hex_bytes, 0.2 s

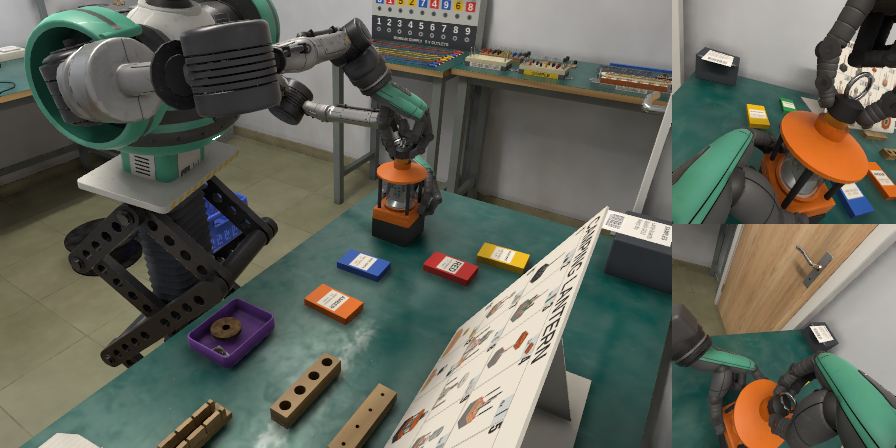R 119 379 893, -1 100 1, 100 1 6, 19, tips 15 30 124, 24 63 125, 6 64 125, -9 40 58, -21 40 53. L 126 502 906, -42 55 -72, -86 0 51, 70, tips 15 -5 125, 24 -90 126, 7 -91 125, -10 -43 56, -22 -42 51. Base. Camera 561, 0 52 86, 100 1 0

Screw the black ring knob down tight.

8058117F67EF808D31F628008008008008008008008008007F480B7FB7FB80C7F68008008008008008006B4800800800800800800800800800800800800800800800800800800
